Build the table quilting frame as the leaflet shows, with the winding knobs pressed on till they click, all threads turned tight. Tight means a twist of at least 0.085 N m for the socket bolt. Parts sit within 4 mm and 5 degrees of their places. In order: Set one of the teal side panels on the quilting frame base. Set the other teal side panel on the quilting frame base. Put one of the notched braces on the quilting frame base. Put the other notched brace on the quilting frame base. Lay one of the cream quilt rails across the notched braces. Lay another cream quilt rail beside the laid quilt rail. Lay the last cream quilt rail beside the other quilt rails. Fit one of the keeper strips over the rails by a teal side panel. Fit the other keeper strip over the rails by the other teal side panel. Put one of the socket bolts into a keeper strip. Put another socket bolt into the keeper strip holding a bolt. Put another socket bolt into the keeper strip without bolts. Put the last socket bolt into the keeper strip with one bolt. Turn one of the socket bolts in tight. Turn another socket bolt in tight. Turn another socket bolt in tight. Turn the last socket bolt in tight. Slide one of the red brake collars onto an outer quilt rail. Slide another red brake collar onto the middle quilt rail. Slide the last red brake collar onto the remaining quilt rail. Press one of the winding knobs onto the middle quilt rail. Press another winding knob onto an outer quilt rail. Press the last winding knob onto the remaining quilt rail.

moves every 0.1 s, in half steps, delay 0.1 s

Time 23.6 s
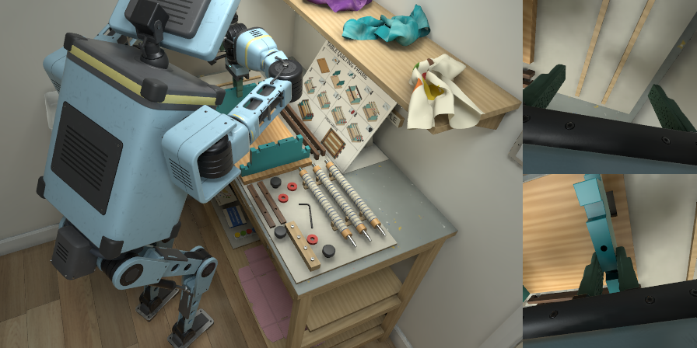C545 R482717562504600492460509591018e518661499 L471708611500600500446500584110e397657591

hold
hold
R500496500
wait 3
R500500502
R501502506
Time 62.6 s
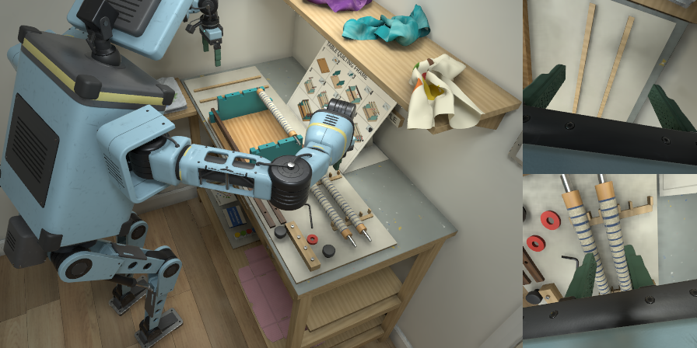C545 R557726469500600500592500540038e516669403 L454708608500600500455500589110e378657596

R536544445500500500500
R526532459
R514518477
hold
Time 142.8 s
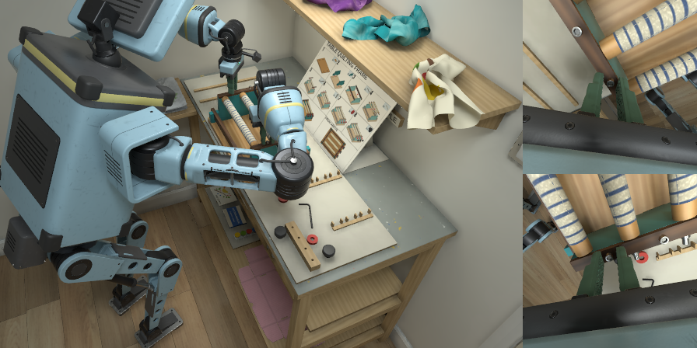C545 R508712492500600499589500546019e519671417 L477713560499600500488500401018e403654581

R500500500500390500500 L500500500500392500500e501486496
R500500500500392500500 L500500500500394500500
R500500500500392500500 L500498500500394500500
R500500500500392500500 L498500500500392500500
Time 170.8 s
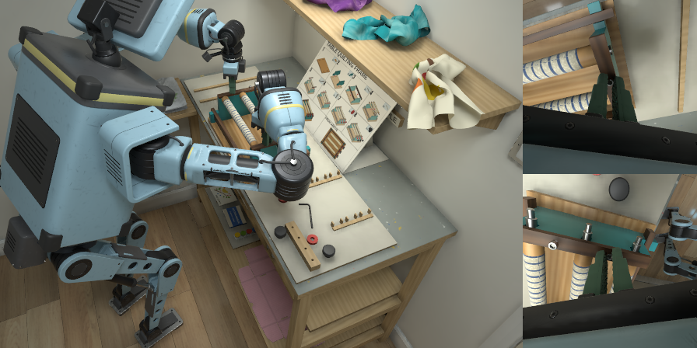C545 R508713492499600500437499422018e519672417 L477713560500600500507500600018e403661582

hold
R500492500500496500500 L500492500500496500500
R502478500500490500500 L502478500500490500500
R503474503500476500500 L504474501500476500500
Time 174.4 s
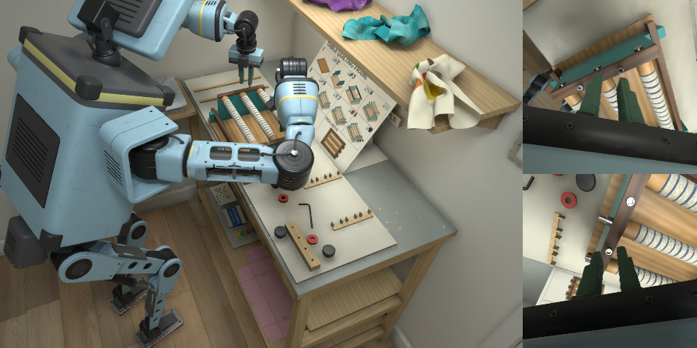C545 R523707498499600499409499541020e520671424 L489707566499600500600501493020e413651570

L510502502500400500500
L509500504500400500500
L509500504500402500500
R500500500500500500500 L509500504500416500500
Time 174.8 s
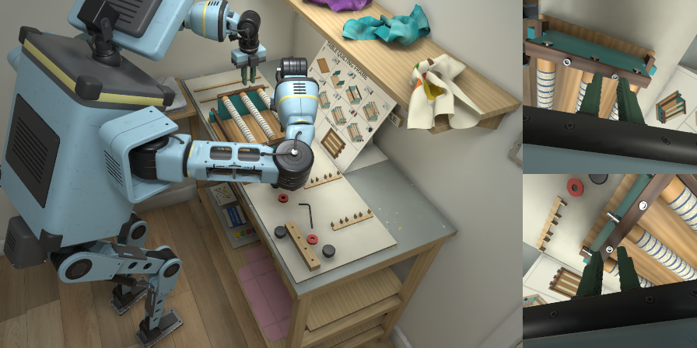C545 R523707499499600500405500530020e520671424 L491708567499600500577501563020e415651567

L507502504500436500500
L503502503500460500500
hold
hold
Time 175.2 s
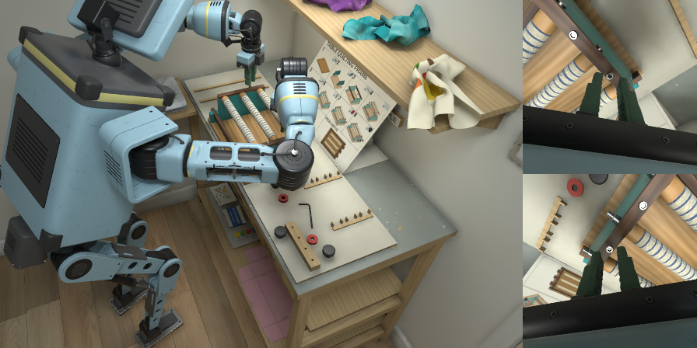C545 R523707499499600500405500530020e520671424 L492708567499600500545500589020e416652566

L500500498500500500500
hold
hold
R500512500 L500510500
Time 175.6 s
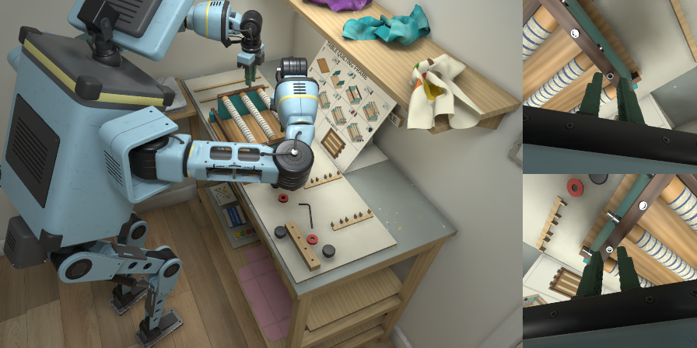C545 R523707499499600500405500530020e520671424 L493708567499600500545500589020e416651566

R500522500 L500520500500502498500
R500524500 L502524500
R500520500 L500518502
L500510500
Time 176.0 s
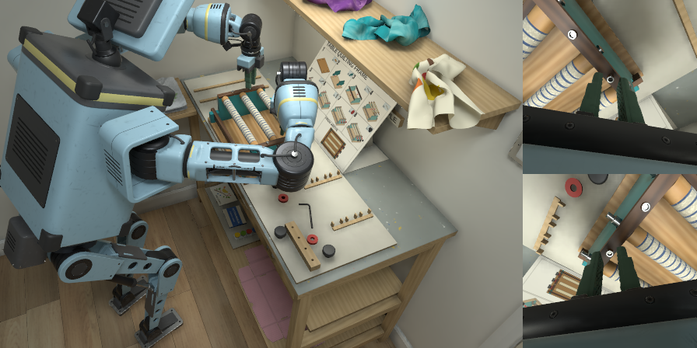C545 R523711499499600500405500530020e520673424 L493712567500600500546500589020e415653567

R500504500
L500500500
hold
R500500500500508500480 L500500500500506500480
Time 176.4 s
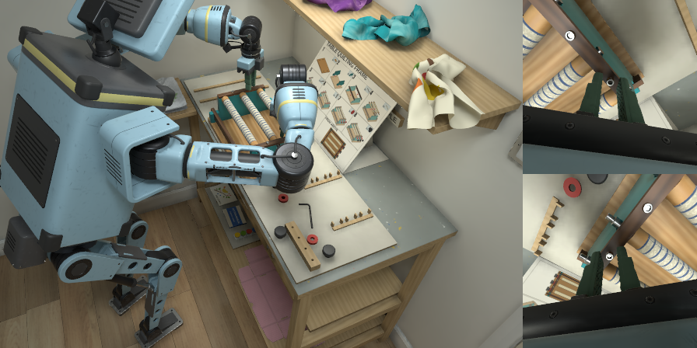C545 R523712499499600500405500530020e520673424 L493713567500600500546500589020e415654567

R500500500500544500500 L500500500500544500500
R500500500500584500500 L500500500500584500500
R500500500500602500500e500494498 L500500500500602500500
R500500500500606500500 L500500500502606500500
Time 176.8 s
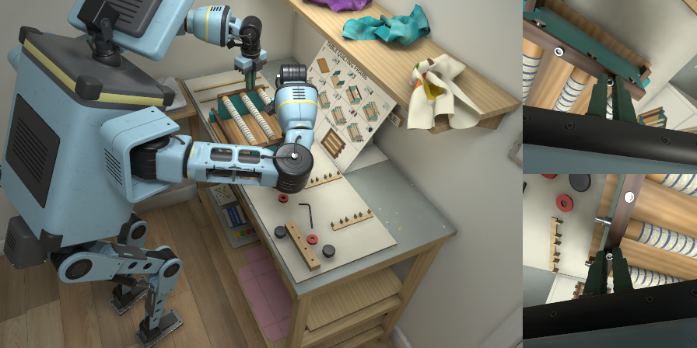C545 R524712499500600500433500574009e520673424 L493713567500600500584500554008e415655567

R498500501500608502500 L502500500502606500500
R498500501500608502500 L501500502500606500500
R498500501500606500500 L502500500500606498500
R500500502500600500500 L502500500500602498500
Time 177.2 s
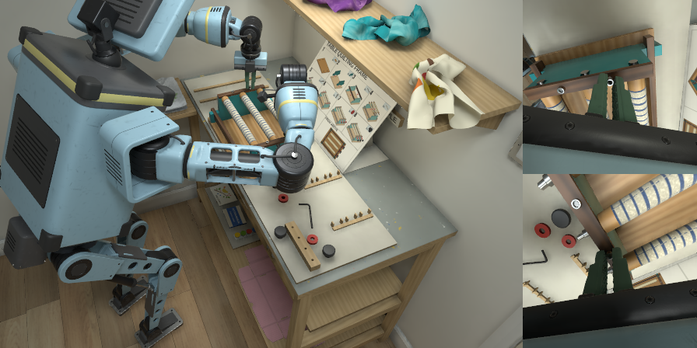C545 R524712499500600499508501600009e520673424 L492713567500600500597500477008e415656568

R500500502502576500500 L502500500500576500500
R500500502502550500500 L504500501500550500500
R500500502500538500500 L504500501500538498500
R500500502500536500500 L504500501500534498500
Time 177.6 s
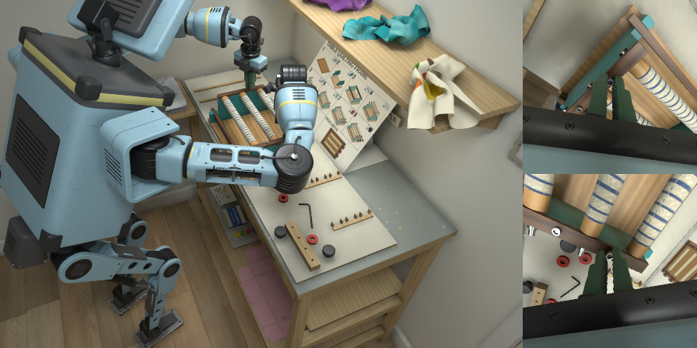C545 R523712498500600499551501586009e519674424 L492713567499600500577501436008e415657568

R500500502502534500500e500494498 L504500501500534498500
R500500502502538500500 L504500501500540498500
R500500502500564500500 L504500501500564498500
R500500502500592500500 L504500501500592500500
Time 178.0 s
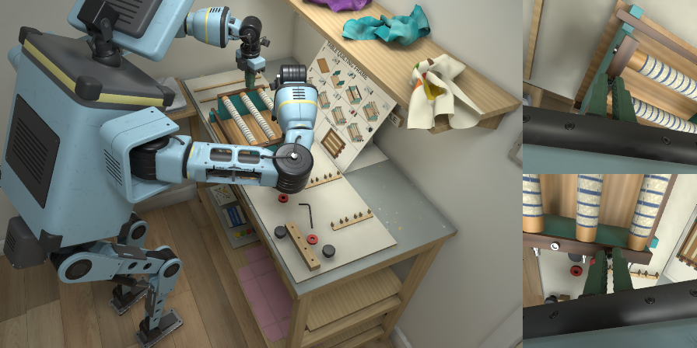C545 R523712498500600499578501562009e520673424 L492713567499600500550501413008e415657568

R500500502500604500500 L504500499500604500500e501498496
R501500502502606500500 L504500499500606498500
R501500504502606500500 L504500499499606498500
R501500504500606498500 L504500499498606500500
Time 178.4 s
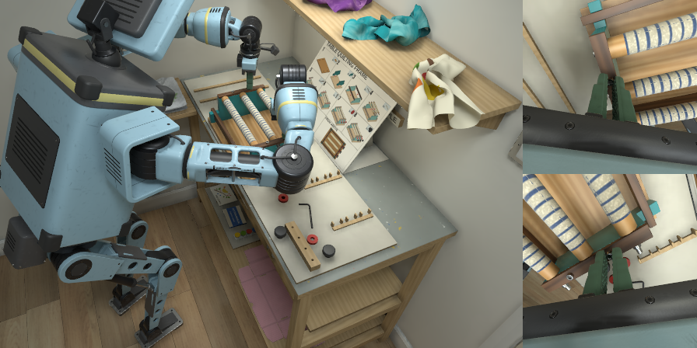C545 R523712498499600499599501487009e519674424 L492713567499600500473500404008e415658568

R501500502500608498500e500494498 L504500499500606500500
R501500502502608500500 L505500497500606498500
R501500502502606500500 L505500497499606498500
R501500502500606500500 L503500497498606500500
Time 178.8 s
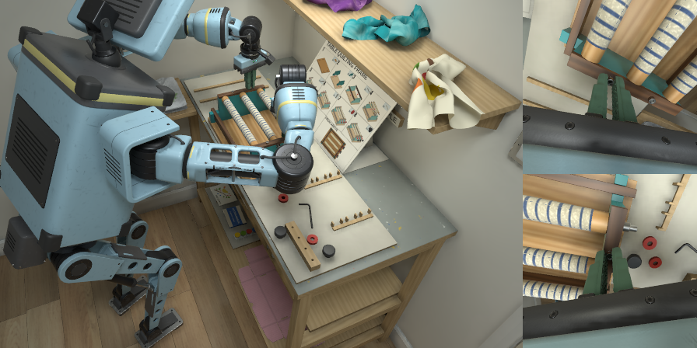C545 R523712498499600499559500419009e520674424 L492713567500600500412500453008e415659568

R501500502500606500500 L503500497500606500500
R501500502500606498500 L503500497500606500500
R501500502500606498500 L503500497498606500500
R501500502500606500500 L500500498498606500500
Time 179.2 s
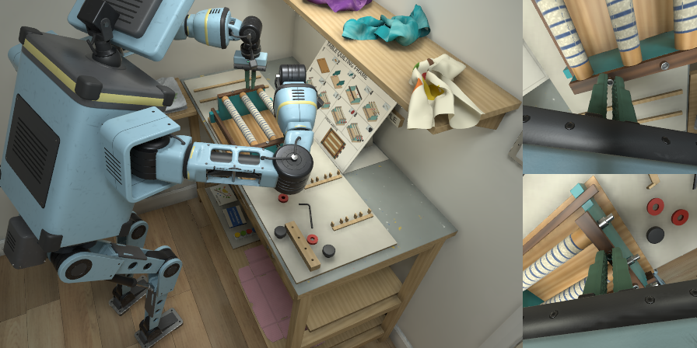C545 R523712498500600499483499401009e519675424 L493713567500600500405500531008e415659568

R501500502500608500500e500496500 L500500498500606500500
R502500500500608500500 L500500498500608500500
R502500500500606498500 L500500498500606500500
R502500500500600498500 L500500498500598500500
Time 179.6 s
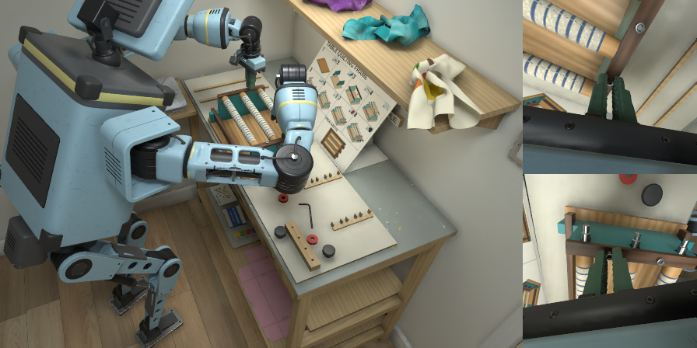C545 R523712499500600499417499445009e519675424 L493713567500600500457500590008e415660568

R502500500500562500500 L500500498500562500500
hold
hold
R502500500500500500500
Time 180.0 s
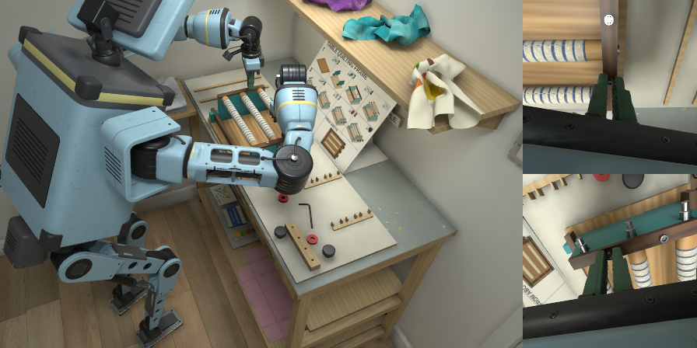C545 R523712499499600499405499470009e519675424 L493713567500600500482500598008e415660568

R502500500500492500510 L500500500500492500510
R500500500500454500500 L500500500500456500500
R500500500500412500500 L500500500500414500500
R500500500500394500500 L500500500500396500500
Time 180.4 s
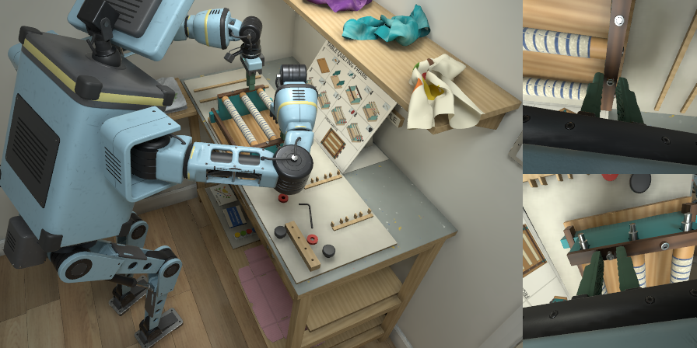C545 R523712499499600499420499440019e519675425 L493713567500600501451500587018e415660568

R500500500502392500500 L500498500498392500500
R500500500502392500500e501492496 L500498500498392500500e500490500
R500500500500392500500 L500500502500392500500
R500498500500392500500 L500500500500392500500
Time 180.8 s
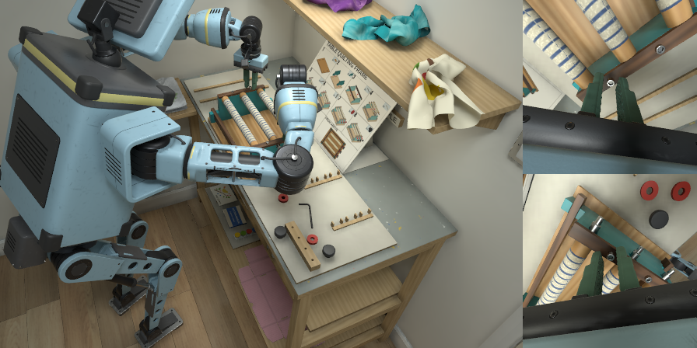C545 R523712499499600499490499401019e519674424 L493713567500600500403500524018e416659568

R500500500500392500500 L500500500500392500500
R500500500500392500500 L500500500500392500500
R500500500500392500500 L500500500498392500500
R500500500502392500500 L500500500498392500500
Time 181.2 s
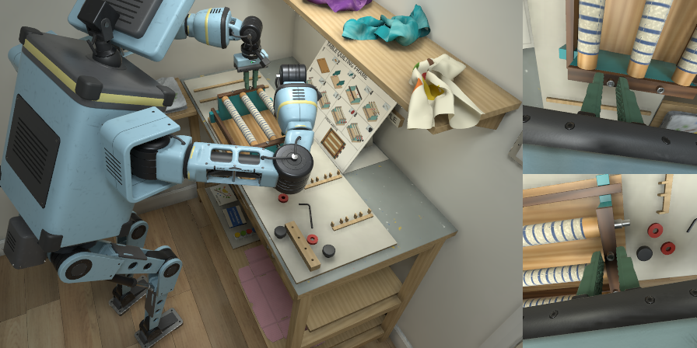C545 R523712499500600499566499425019e519675424 L493713567500600500416500445018e416658568

R500500500502392500500e500490498 L500500502500392500500
R500500500500392500500 L500500500500392500500
R502500500500392500500 L500500500500392500500
R500502500500392500500 L500500500500392500500
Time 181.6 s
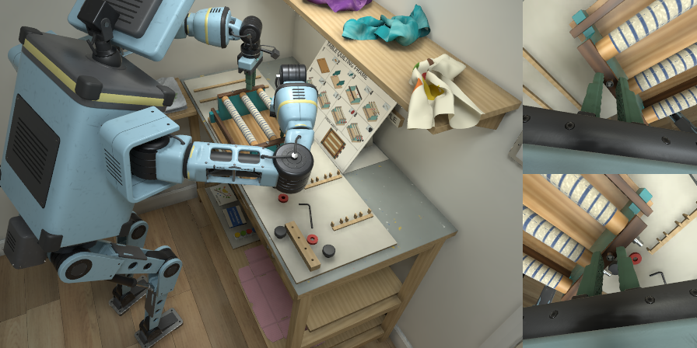C545 R523712499499600500600501497019e520674424 L493713567500600500483500402018e415658568

R500500500500390500500 L500500500500392500500
R500500500500390500500 L500500500500392500500
R500500500500392500500 L500500500500392500500
R500500500500392500500 L500500500500392500500
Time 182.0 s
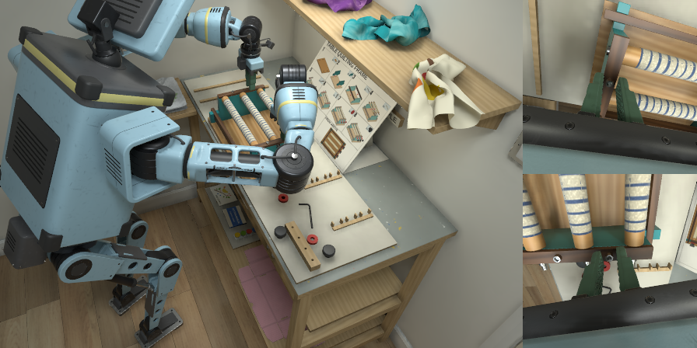C545 R523712499500600499570501571019e520674424 L493713567500600500560500420018e415657568

R500498500500392500500 L500500500500392500500
R500500500500392500500e500492498 L500500500500392500500
R500500500500392500500 L500500500500392500500
R500500500500392500500 L500500500500394500500e501488496
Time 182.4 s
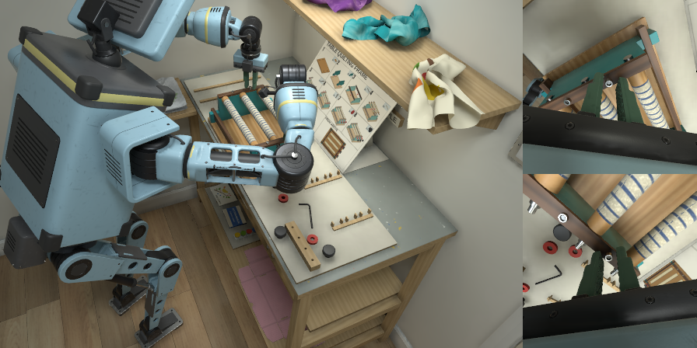C545 R523712499500600500496500600019e520673424 L493713567500600500599500489018e415656568

R500500500500392502500 L500500500500392500500
R500500500500392502500 L500500500500392500500
R500500500500390500500 L500500500498392500500
R500500500500390500500 L500500500498392500500
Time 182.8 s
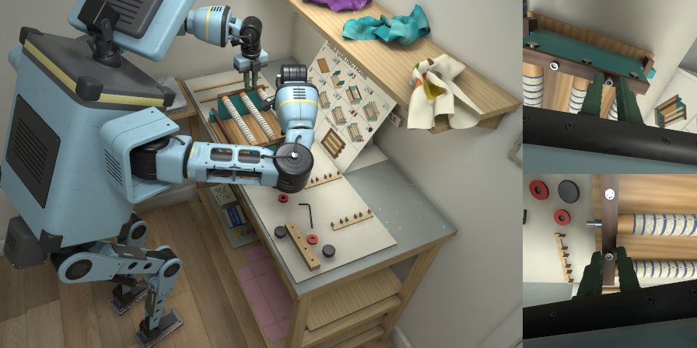C545 R523712499499600499424500565019e520673424 L493713567500600500576500565018e416654567

R500500500500400500500e500492500 L500500500500400500500
R500500500500438500500 L500500500500438500500
R500500500500478500500 L500500500500478500500
L498500500
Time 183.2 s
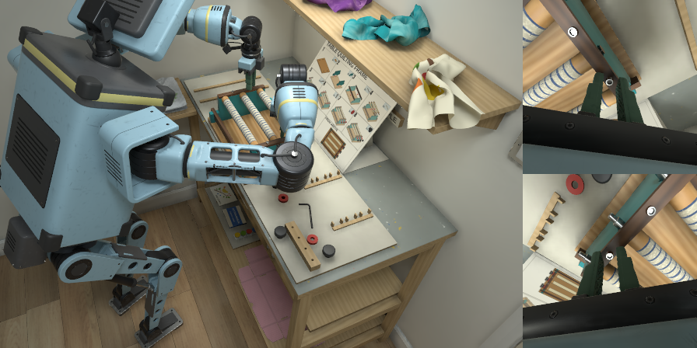C545 R523712499499600499402499522019e520672424 L493713567500600500537500593018e416653567

R500500500
hold
R500500500500508500481 L500500500500508500482
R500500500500546500500 L500500500500546500500
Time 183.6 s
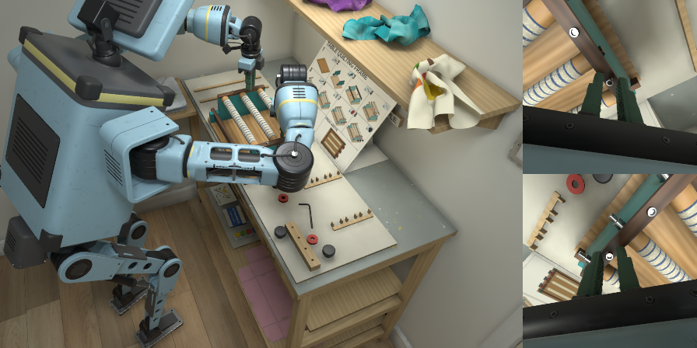C545 R523712499499600499403499524013e520672424 L493713567500600500539500592013e415653567

R500500500500586500500 L500500500500586500500
R500500500500604500500 L500500500500604500500
R500500500500608500500 L500500500500608500500
R498500500500608500500 L502500500500608500500
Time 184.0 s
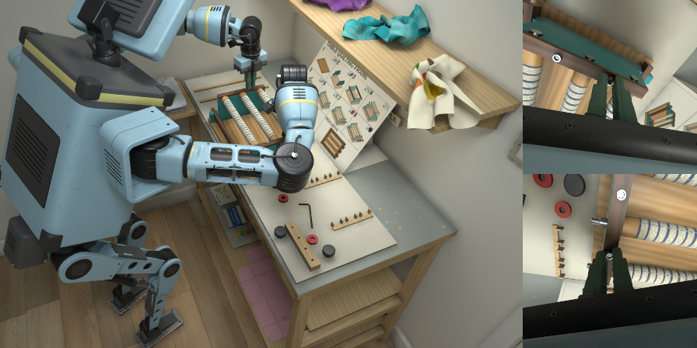C545 R524712499499600499443500582009e520673424 L492713567500600500590500544009e415655567

R498500500500608500500e500496500 L502500500500608500500
R498500500500608500500 L502500500502608499500
R500500502500610500500 L502500500500608498500
R500500502500608500500 L502500500500608500500
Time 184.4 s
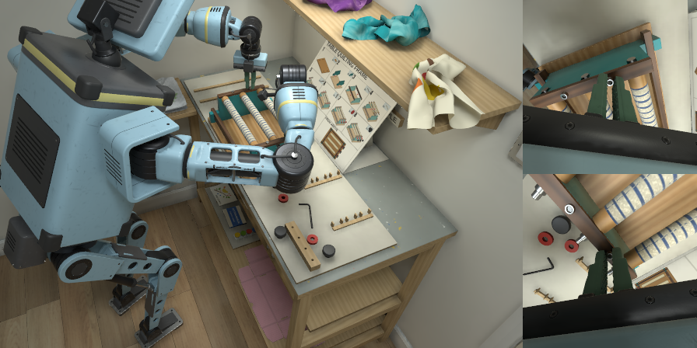C545 R523712498500600499522501598009e519673424 L492713567500600500593500464009e415656568

R500500502500604500500 L502500500500604500500
R500500502500578500500 L504500501500578498500
R500500502500550500500 L504500501500550498500
R500500502502538500500 L504500501500538498500
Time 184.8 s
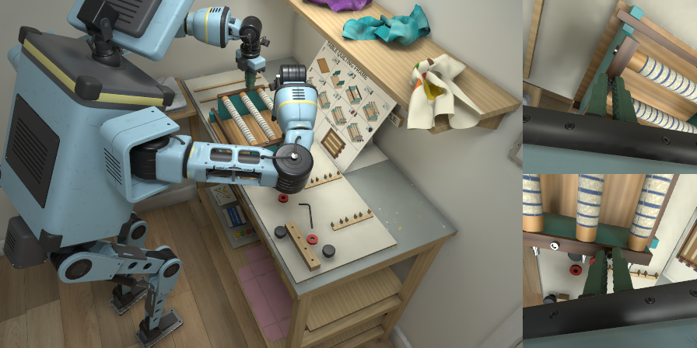C545 R523712498500600499573501568009e519674424 L492713567500600500557500418009e415657568

R499500504502536500500 L504500501500536500500
R499500504500536500500e500496498 L504500499500534500500
R501500504500540500500 L504500499500540498500
R501500504502566500500 L504500499500566498500
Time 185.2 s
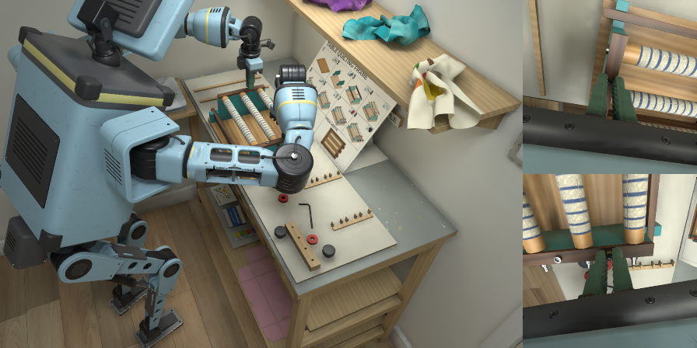C545 R523712498500600498589501545009e520674424 L492713567499600500531501405009e415657568

R501500504502594500500 L504500499500592498500
R501500504502606500500 L504500499500606498500
R501500504502608500500e500496500 L504500499498608500500
R501500504500608498500 L504500499500608500500
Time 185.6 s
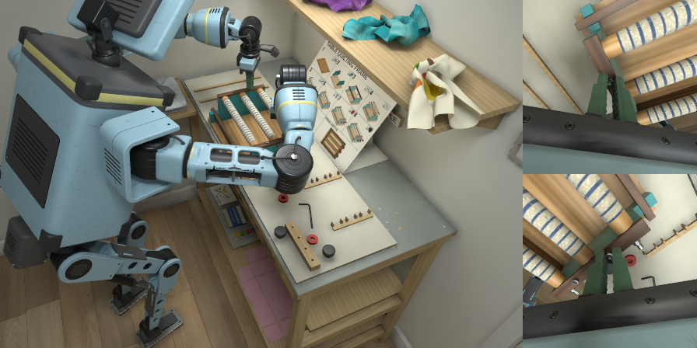C545 R523713498499600499596501471009e519674424 L492713567500600500458500409009e415658568

R501500502500608498500 L504500499500608498500
R501500502502608500500 L502500499498608500500
R501500502502608500500 L502500499500608500500
R503500503500608500500 L502500499500608500500
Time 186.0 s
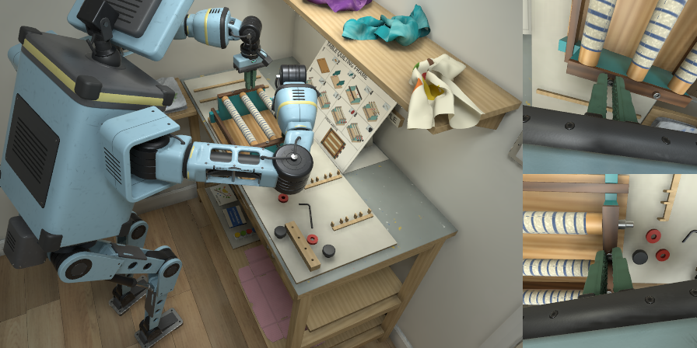C545 R523713498499600499544500410009e519675424 L492713567500600500405500469009e415659568

R503500503500608498500e501494504 L502500499500608500500
R503500503500610498500 L502500499500608500500
R504500501500610500500 L502500499500608500500
R504500501500608500500 L502500499500608500500
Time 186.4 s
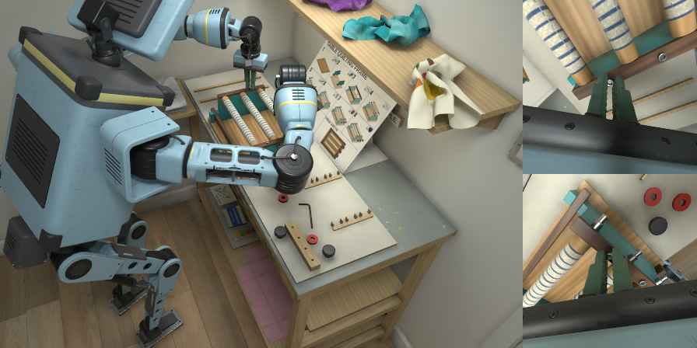C545 R523713499499600499464499407009e519675424 L492713567500600500412500548009e415660568

R502500500500608498500 L502500500500610500500
R502500500499610498500 L502500500500608500500
R502500500500602500500 L502500500500600500500
R502500500500562500500 L502500500500562500500
